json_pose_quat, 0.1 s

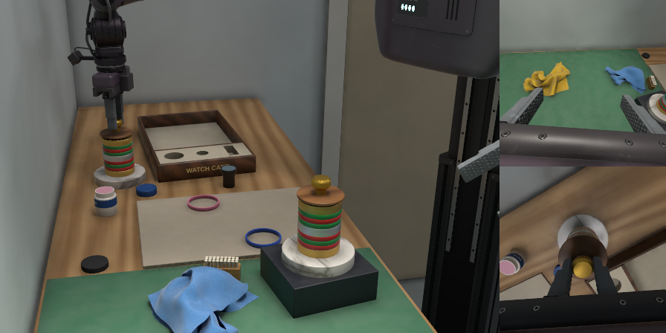R 404 -633 144, 0 0 -100, -75 -66 0, 29. L 458 332 323, 67 -51 -54, -61 -79 -1, 110. Base. Camera 1018 642 587, -57 -73 -37, -79 62 0
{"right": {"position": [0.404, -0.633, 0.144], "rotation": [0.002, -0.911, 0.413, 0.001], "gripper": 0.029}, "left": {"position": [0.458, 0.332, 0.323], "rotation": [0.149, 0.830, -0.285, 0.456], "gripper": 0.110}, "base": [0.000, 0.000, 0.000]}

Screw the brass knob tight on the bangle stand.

{"right": {"position": [0.404, -0.634, 0.144], "rotation": [0.002, -0.794, 0.608, 0.001], "gripper": 0.023}, "left": {"position": [0.458, 0.331, 0.323], "rotation": [0.150, 0.830, -0.285, 0.456]}}
